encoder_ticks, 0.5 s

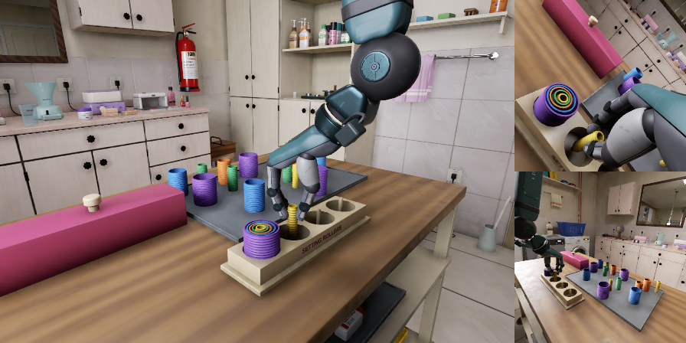R joints -12 59 134 -49 -3, 431 93 71, 0 -3 -100, 97 25 -1, 8, tips 15 34 124, 24 56 125, 6 56 125. Torso joints 808. Camera 138 417 274, 72 -62 -30, -66 -75 -2
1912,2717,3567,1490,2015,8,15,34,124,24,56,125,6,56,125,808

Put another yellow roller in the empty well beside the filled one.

1911,2741,3553,1479,2016,16,15,29,124,24,61,125,6,61,126,808
